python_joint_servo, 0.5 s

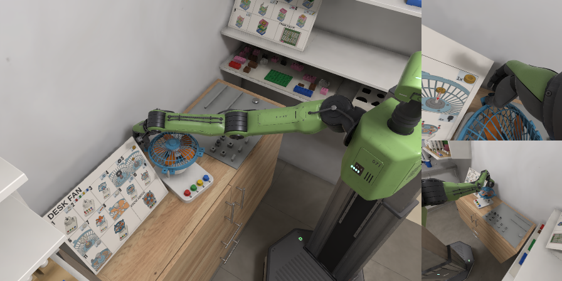R joints 50 45 37 -71 51, 526 -684 976, 1 0 -100, 14 -99 0, 23, tips 14 28 124, 24 66 125, 6 66 125, -10 40 66. Torso joints 756. Base. Camera 849 235 2041, -39 -54 -74, -82 58 1
arm.servo_j([0.868, 0.792, 0.651, -1.241, 0.886])
arm.gripper.move(0.023)
arm.move_thumb(0.014, 0.028, 0.124)
arm.move_index(0.024, 0.066, 0.125)
arm.move_middle(0.006, 0.066, 0.125)
arm.move_ring(-0.010, 0.040, 0.066)
torso.move(0.756)
base.move(0.000, 0.000, 0.000)

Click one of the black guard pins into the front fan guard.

arm.servo_j([0.855, 0.803, 0.720, -1.300, 0.885])
arm.move_thumb(0.015, 0.028, 0.125)
arm.move_index(0.023, 0.066, 0.125)
arm.move_ring(-0.010, 0.041, 0.065)
